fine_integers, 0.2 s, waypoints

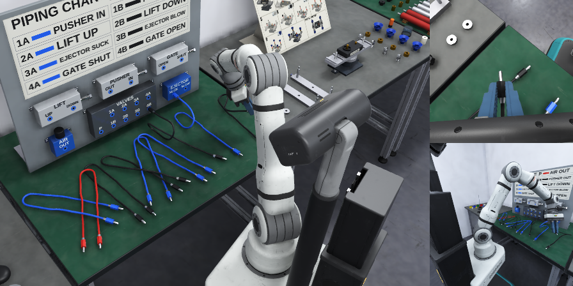R 368 -396 113, -41 -26 -87, -53 85 0, 11. Base. Camera -219 809 1222, 37 -62 -69, -83 -55 4
36815,-39572,11257,7324,-25397,1953,1136,0,0,0

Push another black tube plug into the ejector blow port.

39514,-39170,12237,11074,-24202,2933,38,-7,0,-2
